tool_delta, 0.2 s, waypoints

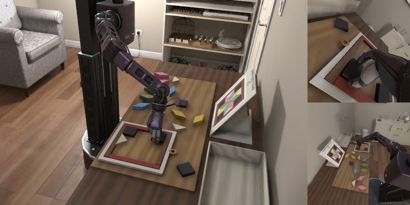R 46 781 952, 3 100 9, -27 9 -96, 52, tips 13 6 105, 20 71 106, 5 71 105, -9 34 52, -18 33 47. Base. Camera 824, 2 54 84, 100 -3 0

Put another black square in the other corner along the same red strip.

R501500504500500500485t500504500i500499500m500498499r500500500l500500500 B500500500
